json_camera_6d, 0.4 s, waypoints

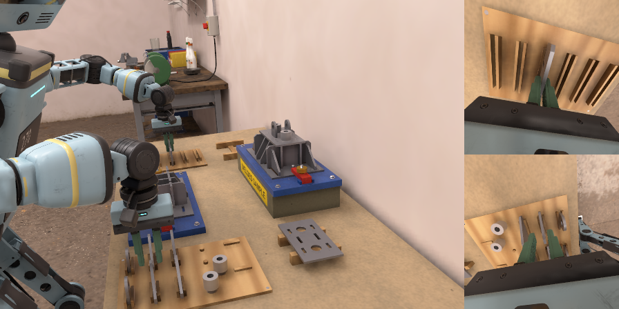R -162 202 789, 7 94 33, -97 14 -19, 23. L -245 -25 1573, 7 94 33, -97 14 -19, 6. Base. Camera 536, -7 -94 -33
{"right": {"position": [-0.162, 0.202, 0.789], "rotation": [0.226, 0.307, -0.925, -0.972, 0.141, -0.190], "gripper": 0.023}, "left": {"position": [-0.245, -0.025, 1.573], "rotation": [0.227, 0.310, -0.923, -0.971, 0.143, -0.191], "gripper": 0.006}, "base": [0.000, 0.000, 0.000]}

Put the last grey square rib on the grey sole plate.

{"right": {"position": [-0.162, 0.203, 0.789], "rotation": [0.226, 0.307, -0.925, -0.972, 0.141, -0.190], "gripper": 0.023}, "left": {"position": [-0.246, -0.038, 1.568], "rotation": [0.227, 0.310, -0.923, -0.971, 0.143, -0.191], "gripper": 0.000}, "base": [0.000, 0.000, 0.000]}
